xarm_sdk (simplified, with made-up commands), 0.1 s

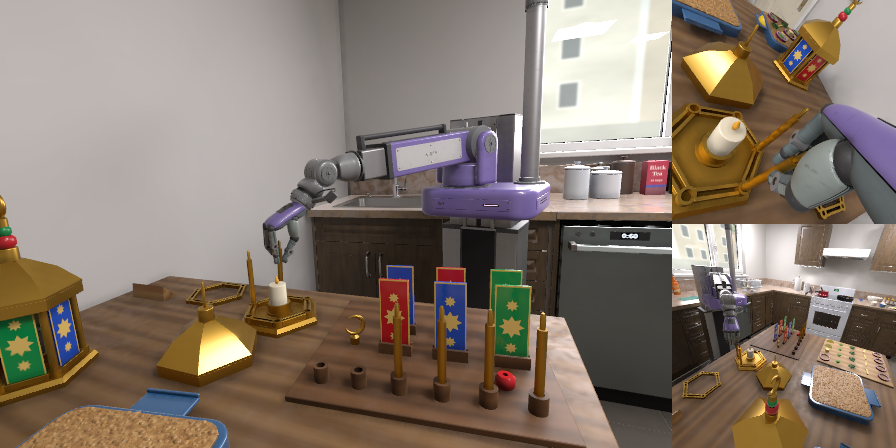R 672 -219 970, 6 -4 -100, 92 -40 7, 0, tips 16 41 121, 21 61 122, 4 50 122, -12 52 120, -27 54 107. Base. Camera 1231 412 1200, -76 -62 -19, -62 78 -6
arm.set_servo_cartesian([671.8, -219.0, 969.8, 176.2, 0.7, 66.5])
arm.set_gripper_position(0)
arm.move_thumb(15.6, 40.7, 121.5)
arm.move_index(20.6, 61.1, 122.5)
arm.move_middle(3.7, 50.2, 121.9)
arm.move_ring(-12.4, 52.0, 119.8)
arm.move_little(-27.2, 53.8, 106.9)
base.move(0.0, 0.0, 0.0)

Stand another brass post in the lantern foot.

arm.set_servo_cartesian([671.6, -219.5, 966.2, 176.2, 0.7, 66.5])
arm.move_thumb(16.9, 50.0, 118.1)
arm.move_index(20.1, 53.9, 120.5)
arm.move_middle(3.9, 50.6, 121.9)
arm.move_little(-27.1, 53.8, 107.0)
base.move(0.1, 0.1, 0.0)
